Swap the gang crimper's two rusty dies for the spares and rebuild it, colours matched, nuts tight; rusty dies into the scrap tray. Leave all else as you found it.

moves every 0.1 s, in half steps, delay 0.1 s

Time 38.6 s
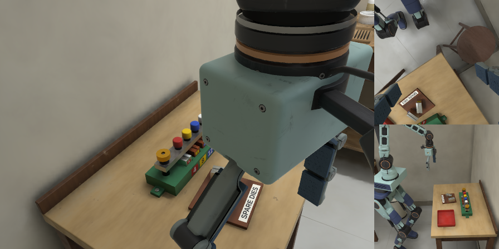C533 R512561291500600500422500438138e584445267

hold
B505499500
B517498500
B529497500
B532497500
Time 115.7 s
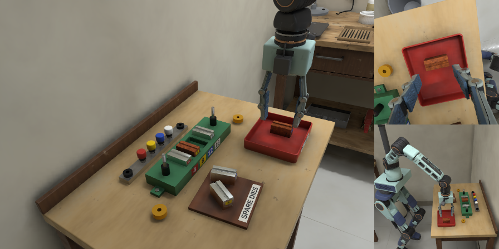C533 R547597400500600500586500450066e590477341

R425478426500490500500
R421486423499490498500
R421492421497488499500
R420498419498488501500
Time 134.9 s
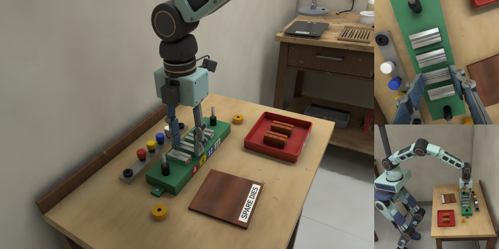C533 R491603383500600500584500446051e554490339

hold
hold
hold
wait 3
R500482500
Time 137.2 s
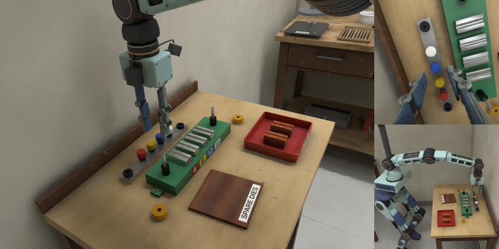C533 R472597394500600500584500446042e539510339

R495534491
R492546490
R493550492
R499544496
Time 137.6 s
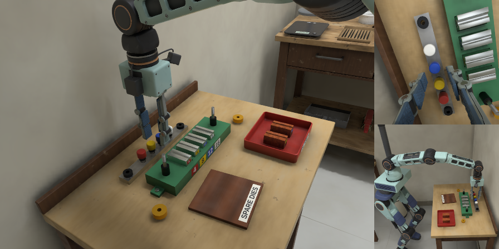C533 R471603392500600500584500446042e539512339

R500532500500502500500
R500518500
R500506500
hold
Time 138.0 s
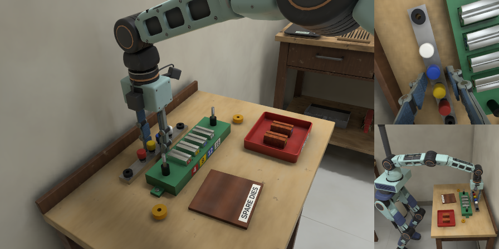C533 R471610392500600500584500446042e537516339

R501498502500500500460
R500500500500500500460
R499500498500500500461
hold
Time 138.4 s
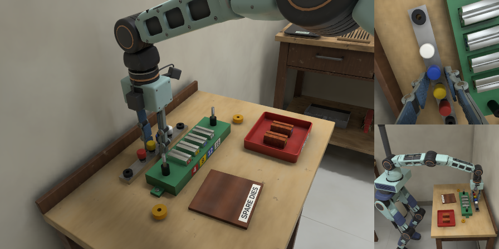C533 R471610392500600500584500446030e538516339

hold
hold
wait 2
R500488500
R500474500
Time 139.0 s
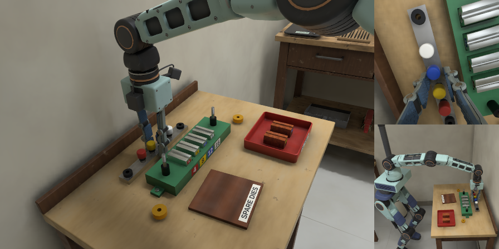C533 R471610392500600500584500446030e538516339

R503460501
R508452499
R518442496
R528424495
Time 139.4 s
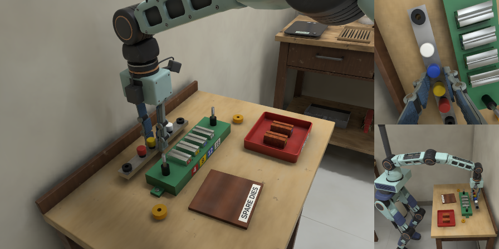C533 R472605391500600500584500446030e539512339

R546420491e547420503
R559428489
R563444487
R559458487
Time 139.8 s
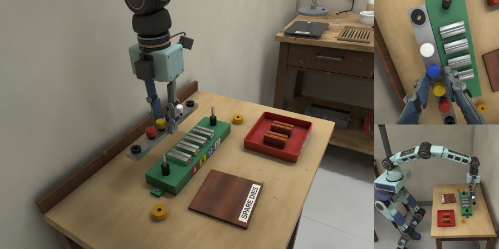C533 R481591390500600500584500446030e549495339

R549476488
R539488491
R523500494
R516508497
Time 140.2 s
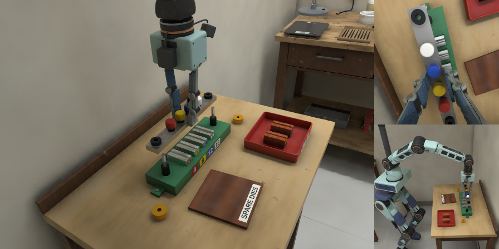C533 R491586388500600500584500446030e558484337

R506506498
hold
hold
R502492499
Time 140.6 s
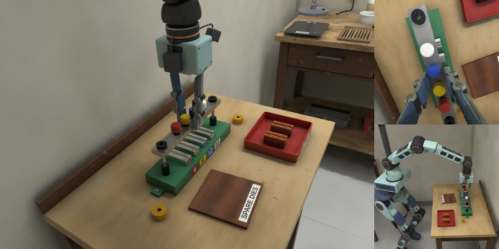C533 R493588387500600500584500446030e559484338

hold
R502498499
R499504498
R499508498
R499508498
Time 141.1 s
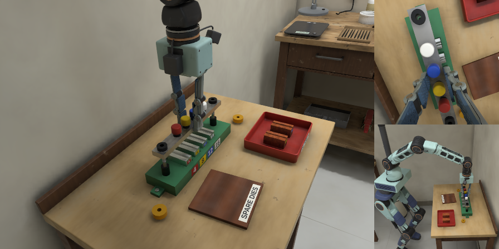C533 R493589387500600500584500446030e558484338

R502510499
R502514499
R500516500
R499514498
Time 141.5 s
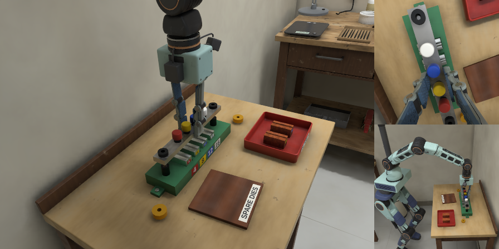C533 R493593387500600500584500446030e558486339

R499504498
hold
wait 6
R501496497
R501502497
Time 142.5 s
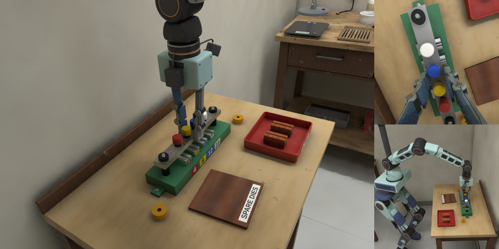C533 R493596387500600500584500446030e557487339

R502504499
R500502500
R500498500
R501502497500500500514
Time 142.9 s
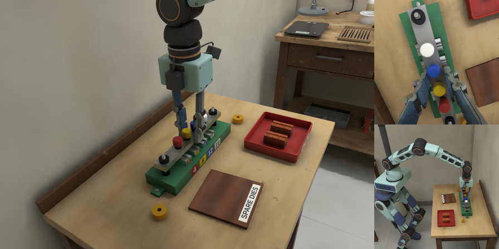C533 R493597387500600500584500446030e557488340

hold
hold
hold
hold
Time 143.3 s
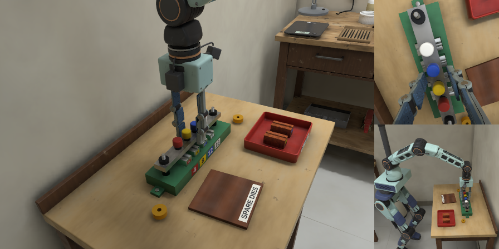C533 R493597387500600500584500446044e557488340

R500502500
hold
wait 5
R501502502
hold
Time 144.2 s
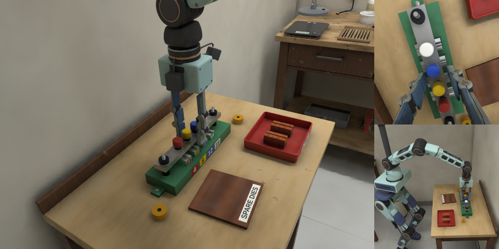C533 R493598387500600500584500446044e557488340

hold
hold
R500482500
R500462500500498500500
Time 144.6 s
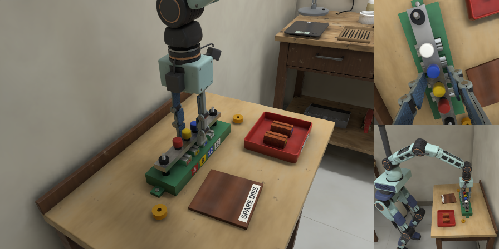C533 R493598387500600500584500446044e557489340

R499448498500488500500
R497446491500476500500
R485454461500462500500
R473468427500450500500
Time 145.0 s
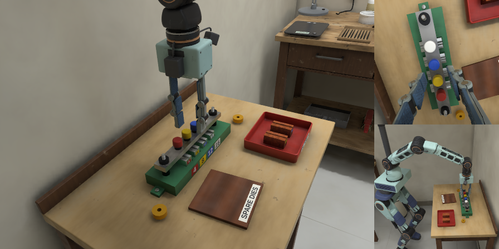C533 R493588386500600500589500453044e559484338

R466490404499444498500
R461508395499442498500
R461526397500442500500
R462536399498440501500
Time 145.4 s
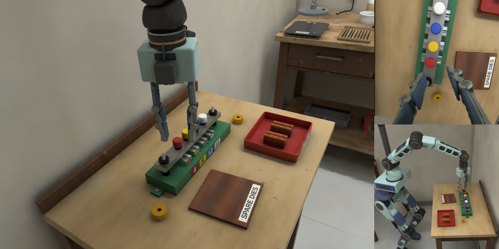C533 R486585368500600500600500492044e558478332

R468544411498444501500
R473550425500450500500
R480548448500460500500
R487542466498470501500
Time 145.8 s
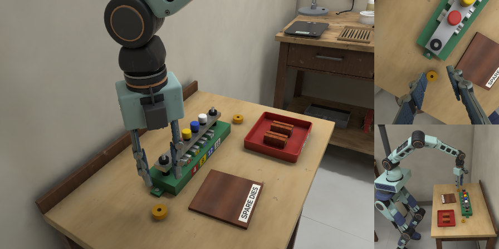C533 R479594348500600500594500533044e553479330

R494534483498478501500
R497528492500484500500
R499516496500492500500
R500506500
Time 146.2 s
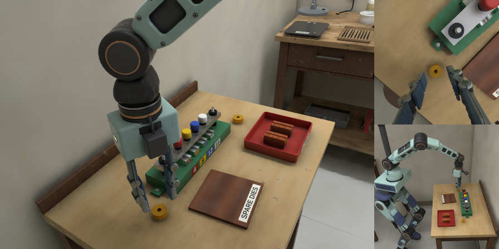C533 R477602343500600500587500550044e550483331

hold
hold
R499516498
R499530498
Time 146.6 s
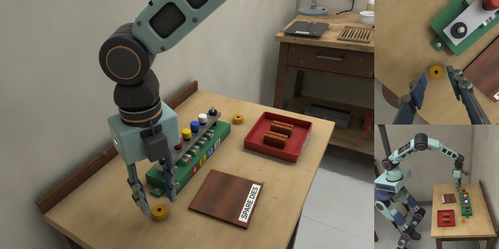C533 R477603343500600500586500551044e550483331

R499534498
R499528498
R500516500
hold
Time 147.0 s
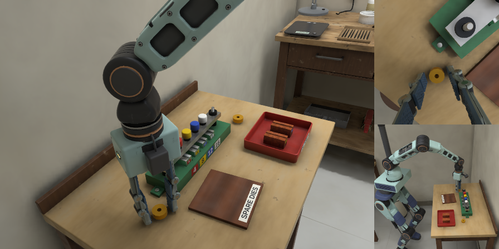C533 R477610342500600500586500551044e547487332

R500500500
R500500500500500500460
R500500500500500500460
R500500500500500500460
R500500500500500500463
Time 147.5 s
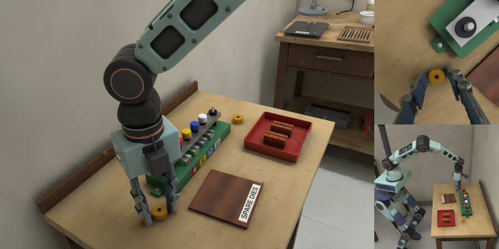C533 R477610343500600500586500551037e547487333

hold
hold
hold
hold
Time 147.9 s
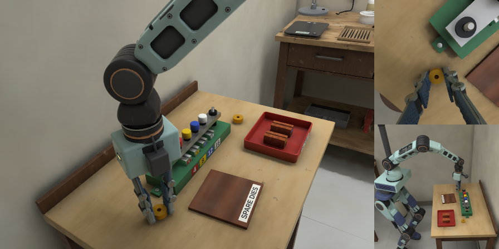C533 R477610343500600500586500551027e547487333

R500482500500494500500
R501464502500488500500
R503450508500482500500
R503444514500480500500
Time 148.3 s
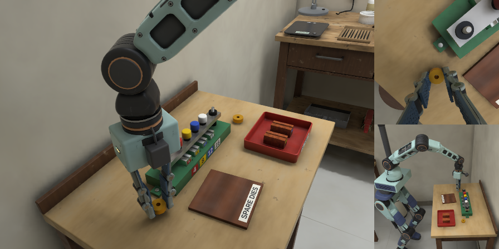C533 R477605343500600500583500556027e549485332

R504432530500474500500
R503422546500468500500
R506428563499466498500
R506444570499470498500
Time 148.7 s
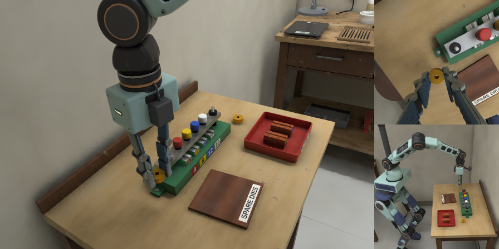C533 R478590351500600500569500572027e555481333

R506470561500476500500
R503490547500482500500
R503506535500486500500
R501516521500488500500
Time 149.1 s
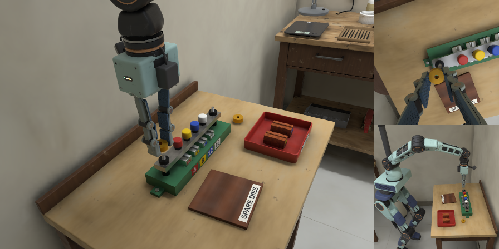C533 R479584363500600499556500583027e558483337

R501514508
R501504502
hold
hold
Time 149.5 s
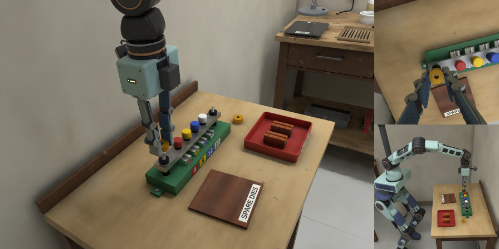C533 R479586365500600499553500585027e558486338

R499508503
R498516501
R500516500
R500514500
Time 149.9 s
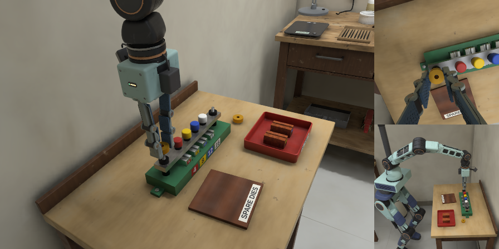C533 R479589365500600499553500585027e557486339

R500512500
R500512500
hold
hold
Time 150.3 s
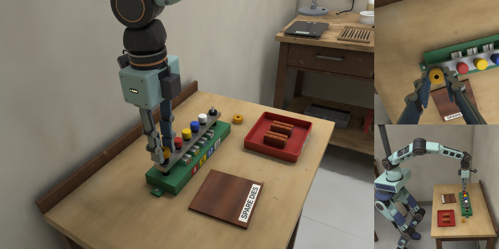C533 R479591365501600499553501585027e557488339

hold
R498498501503548501500
R498500501503596501500e490486484
R498500501503616501500
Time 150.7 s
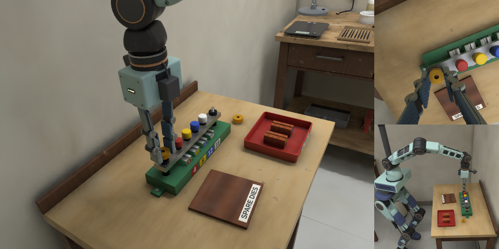C533 R479591365500600499572500570027e556487338

R501500502503616501500
R501500502502616499500
R501498502502616499500
R501498502502618499500
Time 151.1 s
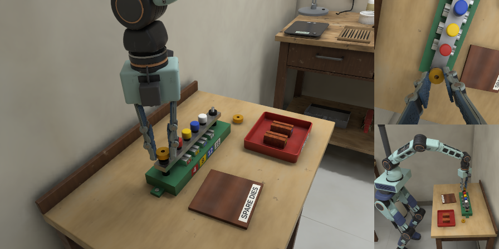C533 R479591365500600499599500490027e553484334

R501498502502616499500
R501498502502616499500
R501498502502616499500
R501498502502616499500
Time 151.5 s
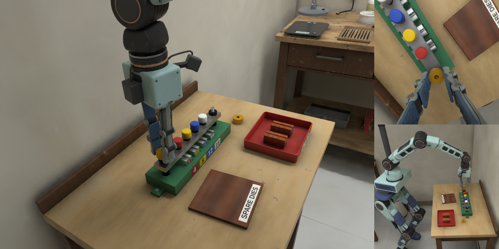C533 R479591365500600499556500417027e549481329

R503498501500616500500
R503498501500616500500
R502498499499614498500
R502498499499616498500
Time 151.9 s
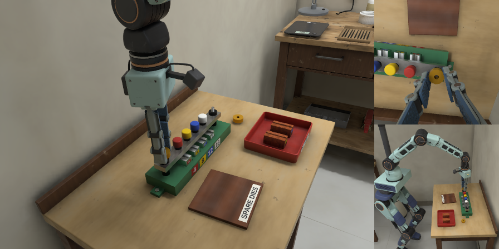C533 R479592365499600499473499404027e545479323

R502498499499616498500
R502498499499616498500
R502498499500616500500
R502498499500616500500
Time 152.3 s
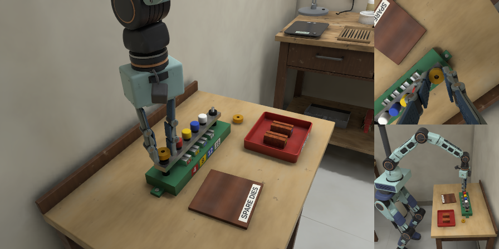C533 R479592365500600500409500459027e540478317

R502498499499616498500
R500498500500616500500
R500498500500616500500
R500498500500616500500
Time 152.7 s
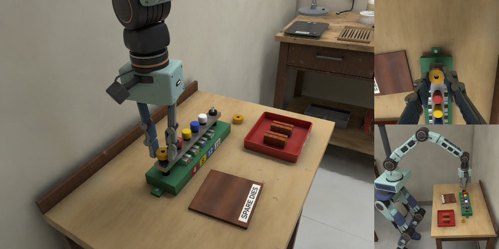C533 R479592365500600500410500543027e535478312

R500498500500616500500
R500498500500616500500
R500498500500616500500
R500498500500616500500
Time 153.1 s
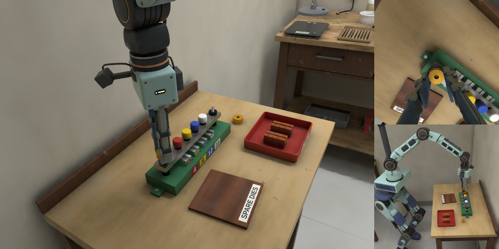C533 R479592365500600500475500597027e531480306

R500498500500618500500
R500498500498618501500
R500498500498608501500
R500498500500566500500
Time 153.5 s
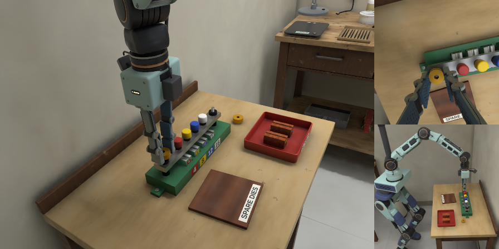C533 R479592365500600500558500582027e526482301

R500498500500524500500
hold
hold
R501498502500500500513
hold
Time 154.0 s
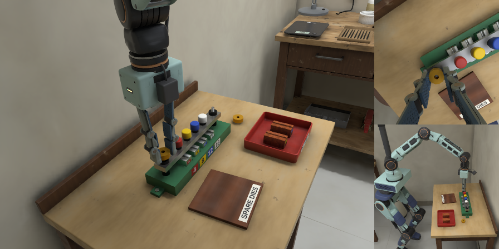C533 R479592365500600500573500569027e525483299

hold
hold
hold
hold
R499500498500474500500
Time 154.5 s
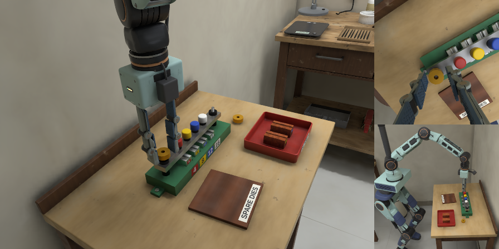C533 R479591365500600500573500568040e525483300

R499500498500428500500
R500500500500396500500
R501500502500386500500
R500500500500384500500
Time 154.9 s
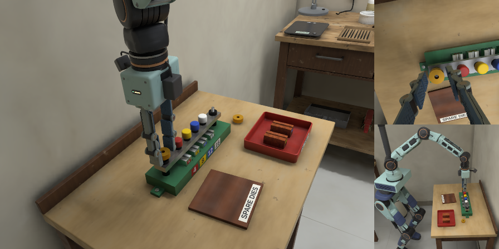C533 R479592365500600500535500594040e527482302

R500500500500384500500
R500500500498384501500
R500498500498384501500
R500498500500382500500
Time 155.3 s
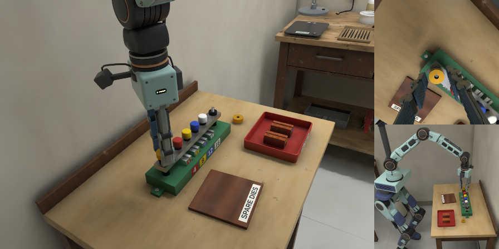C533 R479592365500600500451500587040e531480308

R500500500500382500500
R500502500500384500500
R500500500500386500500
R500500500500386500500
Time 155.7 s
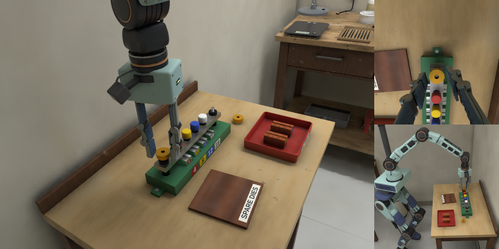C533 R479592365500600500402500517040e536478313

R500500500500384500500
R500500500498384501500
R500500500498384501500
R500500500500384500500
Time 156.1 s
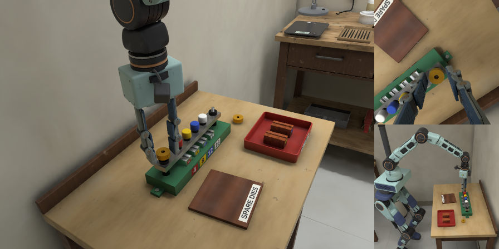C533 R479591365500600500423500436040e540478318

R500500500500382500500
R500500500500384500500
R500500500500386500500
R499500498500386500500e523508530
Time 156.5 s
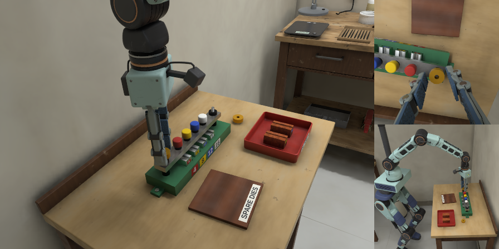C533 R479591365500600500500500400040e545479324

R500500500500382500500
R501500502500384500500
R499500498500384500500
R499500498500382500500
